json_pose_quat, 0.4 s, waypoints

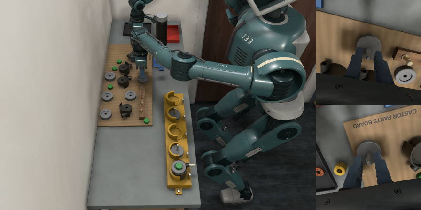R 521 -350 57, -1 0 -100, 0 100 0, 22. L 501 -108 56, -1 0 -100, 0 100 0, 22. Base. Camera 454 949 1049, -2 -66 -75, -100 2 0
{"right": {"position": [0.521, -0.350, 0.057], "rotation": [0.003, -0.001, -1.000, 0.000], "gripper": 0.022}, "left": {"position": [0.501, -0.108, 0.056], "rotation": [0.003, 0.002, -1.000, -0.001], "gripper": 0.022}, "base": [0.000, 0.000, 0.000]}

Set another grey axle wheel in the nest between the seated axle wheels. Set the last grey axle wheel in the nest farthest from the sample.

{"right": {"position": [0.521, -0.350, 0.055], "rotation": [0.000, 0.000, -1.000, 0.000], "gripper": 0.000}, "left": {"position": [0.501, -0.108, 0.054], "rotation": [0.001, 0.000, -1.000, -0.001], "gripper": 0.000}}
